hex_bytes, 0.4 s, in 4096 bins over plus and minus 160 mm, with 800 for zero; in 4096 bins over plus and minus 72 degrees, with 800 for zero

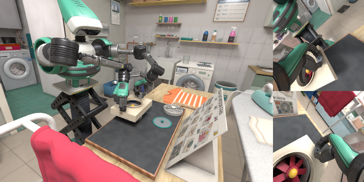R -50 365 648, 0 100 -1, -10 -1 -99, 17, tips 15 30 124, 24 63 125, 6 61 125, -10 43 56, -22 42 51. L 46 365 821, 0 100 1, 85 1 -52, 18, tips 13 -31 124, 23 -64 125, 6 -64 124, -10 -43 56, -22 -42 51. Base. Camera 498, 2 38 93, 100 -5 0

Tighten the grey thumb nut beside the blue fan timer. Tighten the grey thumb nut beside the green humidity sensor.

8048027F5800800800CEB7DA6AA87F81A8B88398098B384D8008008008008008007F8805808800800800CEB7C393186881875E83680F769833800800800800800800800800800
